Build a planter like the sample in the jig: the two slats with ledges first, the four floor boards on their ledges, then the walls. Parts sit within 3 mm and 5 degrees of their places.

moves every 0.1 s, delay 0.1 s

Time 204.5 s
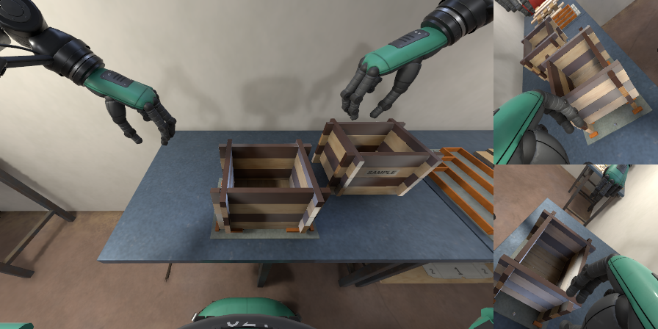C545 R563536328499600502400499504028t515525624i523568625m506568625r490540566l479539559e623514260 L451550323499600500400500494044t515482624i524424625m506424625r490460566l478461559e382523258 E500541

done
